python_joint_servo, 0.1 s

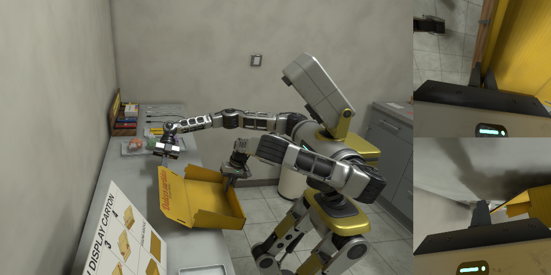R joints 85 35 -96 40 -31 70 -104, 629 -210 72, 19 78 -60, -97 5 -25, 0. L joints 109 -14 -114 90 -82 63 10, 359 -130 17, 19 -2 -98, 98 -1 19, 9. Torso joints 360. Base. Camera 667 815 733, -19 -88 -44, -98 18 5
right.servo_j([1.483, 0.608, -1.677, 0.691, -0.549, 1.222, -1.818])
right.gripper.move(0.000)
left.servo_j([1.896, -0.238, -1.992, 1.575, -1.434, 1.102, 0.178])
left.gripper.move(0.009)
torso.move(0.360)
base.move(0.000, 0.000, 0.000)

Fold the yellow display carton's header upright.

right.servo_j([1.528, 0.633, -1.694, 0.747, -0.572, 1.262, -1.768])
left.servo_j([1.860, -0.225, -1.965, 1.509, -1.349, 1.153, 0.072])
left.gripper.move(0.006)
